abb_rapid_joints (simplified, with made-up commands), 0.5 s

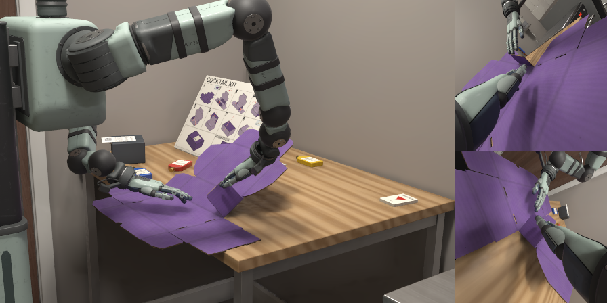R joints 114 26 7 100 -21 -22 -125, 459 -180 840, 26 3 -97, -28 96 -4, 25, tips 47 87 62, 23 121 81, 4 129 86, -15 122 80. L joints 45 33 49 119 -63 42 -140, 309 15 761, 24 -26 -93, -80 49 -34, 23, tips 47 -87 63, 22 -120 81, 3 -125 90, -16 -105 96. Torso joints 760. Base. Camera -357 -1296 1307, 54 81 -25, 83 -55 1
T_ROB_R: MoveAbsJ [114.1,25.7,7.0,99.7,-20.5,-22.5,-124.9], v10, fine, tool0;
T_ROB_R: g_MoveTo 24.9;
T_ROB_R: Set_thumb [47.0,87.1,62.2];
T_ROB_R: Set_index [22.7,120.7,81.0];
T_ROB_R: Set_middle [3.6,128.6,85.8];
T_ROB_R: Set_ring [-14.9,122.2,80.4];
T_ROB_L: MoveAbsJ [45.3,33.4,48.9,118.5,-63.3,42.5,-139.8], v10, fine, tool0;
T_ROB_L: g_MoveTo 23.0;
T_ROB_L: Set_thumb [46.5,-87.0,62.6];
T_ROB_L: Set_index [22.1,-120.3,81.0];
T_ROB_L: Set_middle [3.2,-124.9,89.8];
T_ROB_L: Set_ring [-15.7,-104.9,96.0];
Set_torso [760.1];
Set_base [0.0,0.0,0.0];

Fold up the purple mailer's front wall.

T_ROB_R: MoveAbsJ [118.8,40.4,1.3,112.0,-26.0,-20.7,-133.3], v150, fine, tool0;
T_ROB_R: g_MoveTo 25.4;
T_ROB_R: Set_thumb [47.4,87.8,62.5];
T_ROB_R: Set_index [22.9,120.3,81.2];
T_ROB_R: Set_middle [3.6,128.8,85.7];
T_ROB_R: Set_ring [-14.9,121.6,82.2];
T_ROB_L: MoveAbsJ [69.0,39.1,47.0,125.3,-25.0,40.1,-118.7], v200, fine, tool0;
T_ROB_L: g_MoveTo 24.9;
T_ROB_L: Set_index [22.0,-120.3,81.1];
T_ROB_L: Set_middle [3.7,-128.1,85.5];
T_ROB_L: Set_ring [-15.1,-121.9,81.6];
Set_base [-0.2,0.2,0.0];
